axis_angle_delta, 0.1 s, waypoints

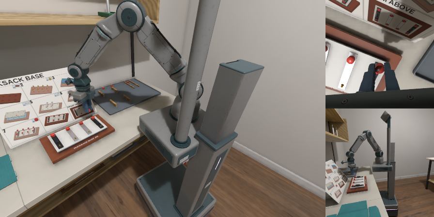R 389 412 95, 0 0 -100, 64 -76 0, 16. Base. Camera -375 513 593, 64 -53 -56, -59 -80 8

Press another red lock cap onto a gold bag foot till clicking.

position: -4.5 4.8 0.3; rotation: 0.28 -0.76 0.59 0.4; gripper: 0.0
base: 0.0 0.0 0.0
